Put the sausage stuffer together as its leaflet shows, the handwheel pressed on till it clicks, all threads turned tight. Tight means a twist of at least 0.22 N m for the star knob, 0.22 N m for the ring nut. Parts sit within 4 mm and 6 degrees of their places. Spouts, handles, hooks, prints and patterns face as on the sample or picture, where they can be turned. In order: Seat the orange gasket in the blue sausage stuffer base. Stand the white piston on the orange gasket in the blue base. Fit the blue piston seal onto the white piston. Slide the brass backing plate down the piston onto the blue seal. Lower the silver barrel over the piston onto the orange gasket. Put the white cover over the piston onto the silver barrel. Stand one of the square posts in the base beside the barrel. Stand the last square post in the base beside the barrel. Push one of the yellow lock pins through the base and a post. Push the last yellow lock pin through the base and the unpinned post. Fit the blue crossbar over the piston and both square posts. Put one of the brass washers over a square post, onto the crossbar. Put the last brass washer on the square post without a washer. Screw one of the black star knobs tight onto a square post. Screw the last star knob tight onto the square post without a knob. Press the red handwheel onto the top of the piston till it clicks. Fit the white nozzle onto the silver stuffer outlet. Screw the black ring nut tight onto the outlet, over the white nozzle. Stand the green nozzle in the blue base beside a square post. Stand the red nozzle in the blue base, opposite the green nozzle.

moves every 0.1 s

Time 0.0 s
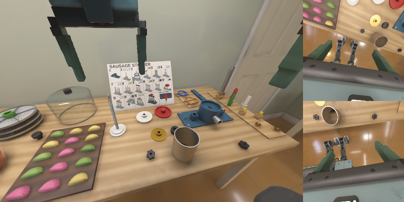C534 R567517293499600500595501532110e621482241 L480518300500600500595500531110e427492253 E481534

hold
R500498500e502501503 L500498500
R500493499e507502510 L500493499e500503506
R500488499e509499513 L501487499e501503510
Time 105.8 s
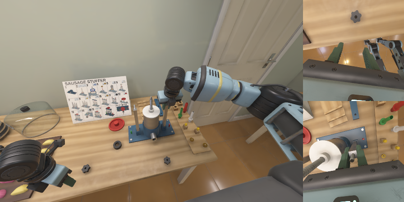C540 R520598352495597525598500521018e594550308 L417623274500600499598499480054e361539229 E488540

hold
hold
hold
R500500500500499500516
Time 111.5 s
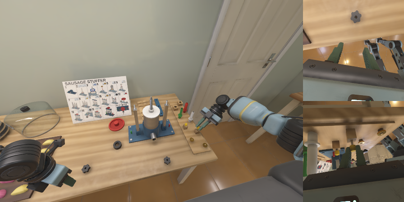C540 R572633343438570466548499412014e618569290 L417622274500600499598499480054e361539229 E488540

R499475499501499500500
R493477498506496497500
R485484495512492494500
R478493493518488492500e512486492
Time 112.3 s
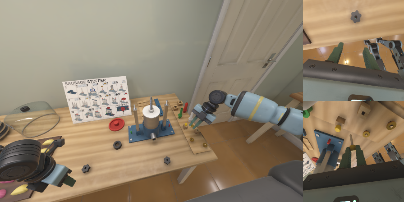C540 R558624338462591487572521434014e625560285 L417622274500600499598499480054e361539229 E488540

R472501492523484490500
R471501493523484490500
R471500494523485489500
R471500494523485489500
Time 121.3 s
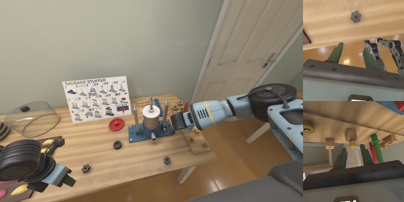C540 R558634354548571552426500567036e593550309 L417622274500600499598499480054e361539229 E488540

R500510500e502512498
Re502507498
hold
hold
R500501500
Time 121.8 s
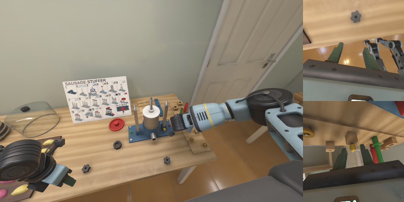C540 R558636354548571552426500567036e594554308 L417623274500600499598499480054e361539229 E488540

R500501500500499500464
hold
R500500500500500500500
hold
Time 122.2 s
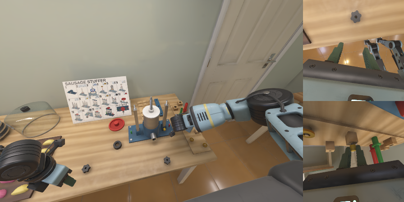C540 R558637354547571553426500567014e594554308 L417623274500600499598499480054e361539229 E488540

R500500500
hold
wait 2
R500493500
R500486500
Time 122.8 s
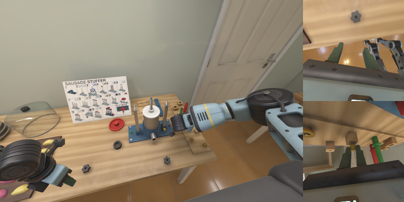C540 R558636354547571553426500567014e594553308 L417623274500600499598499480054e361539229 E488540

R500479500
R499474499500501501500
R495471493501505504500
R489472485502509509500
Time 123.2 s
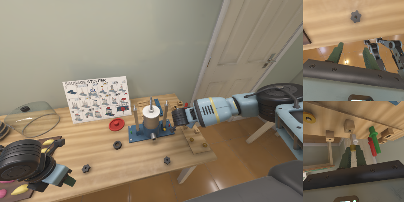C540 R557625353547572552428497569014e597548307 L417623274500600499598499480054e361539229 E488540

R482477477504513515500e505491498
R477481471505517519500
R475483469505519520500
R474484469505520520500
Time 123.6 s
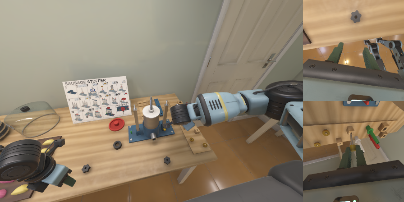C540 R548615341539579547449476583014e599546306 L417623274500600499598499480054e361539229 E488540

R473486471505519520500
R470488473505519521500
R467491475506519521500
R465494477506519520500e485506507
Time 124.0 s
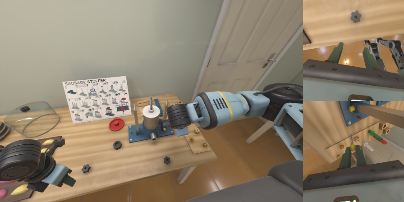C540 R535610329526586545486458590014e597549307 L417622274500600499598499480054e361539229 E488540

R463496479505519521500
R461499481505519521500
R461503484505519521500
R462507488506519521500
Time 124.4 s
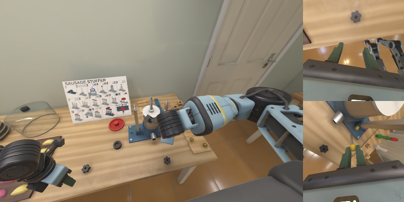C540 R519609321512588546525452584014e588554310 L417622274500600499598499480054e361539229 E488540

R463512492506519521500
R465517495506519521500
R468522498505519521500e482527497
R470527501505519521500e484529495
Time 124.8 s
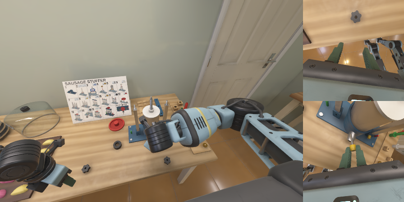C540 R504616318499585552562460567014e578566310 L417622274500600499598499480054e361539229 E488540

R473530504506519521500e486532492
R474533505506519521500
R474533507506518521500
R474533507506518521500
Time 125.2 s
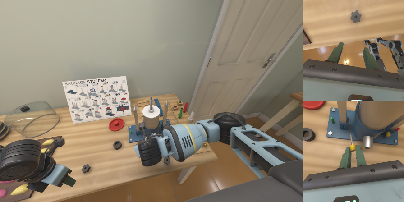C540 R492630320490579561588479542014e572581306 L417622274500600499598499480054e361539229 E488540

R476531508506518520500
R479527509505515517500e485525486
R486516510503509510500e490512493
R494506511501503504500e496502498
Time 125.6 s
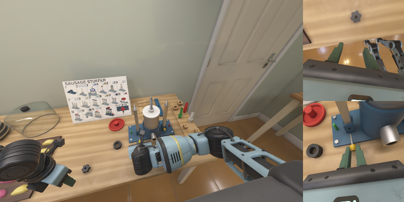C540 R483641324486571569598499521014e566591300 L417622274500600499598499480054e361539229 E488540

R498501508
R500501503500500500500
hold
hold
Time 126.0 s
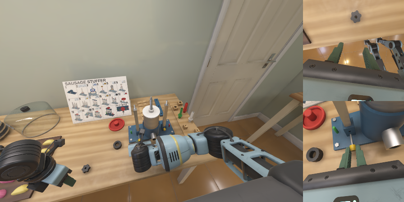C540 R482642326486571569598500521014e565591300 L417623274500600499598499480054e361539229 E488540

hold
R500499502
R499499504
R498499505
R498500505
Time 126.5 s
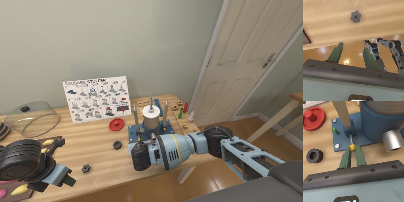C540 R482641327486571569598500521014e565591300 L417623274500600499598499480054e361539229 E488540

R499500506
R499500505
R499499505
R499499506
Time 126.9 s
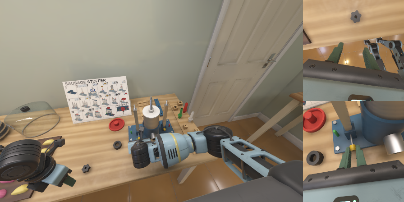C540 R481641329486571569598500521014e565591301 L417623274500600499598499480054e361539229 E488540

R498500508
R498500508
R498499508
R498499508
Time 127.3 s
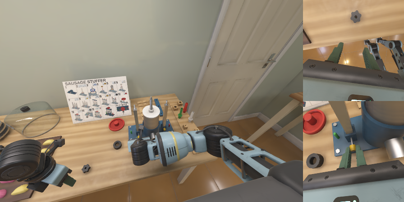C540 R481641331486571569598500520014e564590301 L417623274500600499598499480054e361539229 E488540

R498500508
R499500508
R499499507
R499499507
